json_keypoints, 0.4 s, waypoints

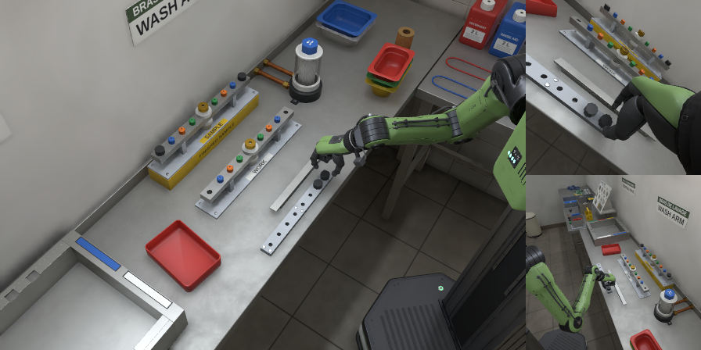R 415 -315 50, 0 0 -100, 81 -59 0, 25, tips 15 19 124, 15 75 126, 6 43 74, -10 40 66. Base. Camera 736 567 1183, -10 -61 -79, -99 14 1
{"arm": {"points": [414.9, -315.0, 170.0, 397.2, -302.0, 49.9, 433.5, -328.4, 50.0], "thumb": [15.0, 18.9, 124.2], "index": [15.2, 74.6, 125.8], "middle": [6.2, 43.2, 74.2], "ring": [-9.8, 40.1, 65.8]}, "base": [0.0, 0.0, 0.000]}

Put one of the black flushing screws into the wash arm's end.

{"arm": {"points": [414.0, -313.6, 150.0, 395.8, -301.3, 29.9, 433.1, -326.1, 30.1], "thumb": [15.1, 19.2, 124.2], "index": [14.8, 74.8, 125.7], "middle": [6.1, 43.3, 74.5], "ring": [-9.8, 40.0, 66.0]}, "base": [-0.2, 0.0, 0.000]}
